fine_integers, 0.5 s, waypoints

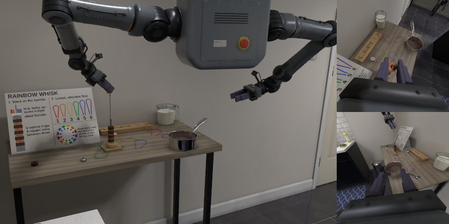R 288 -250 246, 7 96 -29, 100 -5 7, 43. L 365 376 305, 29 -67 -68, -91 -40 0, 25. Base. Camera -1195 585 617, 92 -30 -26, -30 -95 2
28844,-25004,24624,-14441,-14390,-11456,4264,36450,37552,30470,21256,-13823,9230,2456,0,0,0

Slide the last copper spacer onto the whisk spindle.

28814,-24977,24614,-14440,-14383,-11454,4264,36564,37209,24773,21282,-13855,9279,0,-4,3,3
